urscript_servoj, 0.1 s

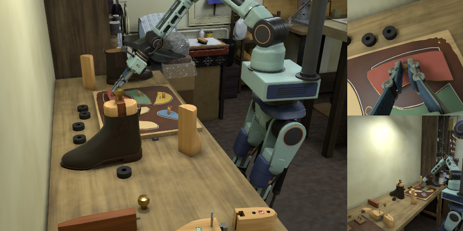R joints 57 56 36 100 111 1 19, 649 -225 75, 66 8 -75, 13 -99 0, 12. Torso joints 435. Base. Camera 607 1340 658, -13 -90 -42, -99 14 0
servoj([0.9901, 0.9825, 0.6336, 1.7523, 1.9409, 0.0145, 0.3346])
rq_move(232)
set_torso([0.435])
set_base([0.000, 0.000, 0.0000])

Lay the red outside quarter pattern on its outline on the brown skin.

servoj([0.9848, 0.9801, 0.6259, 1.7519, 1.9429, 0.0164, 0.3371])
rq_move(255)
set_base([0.000, 0.000, -0.0001])
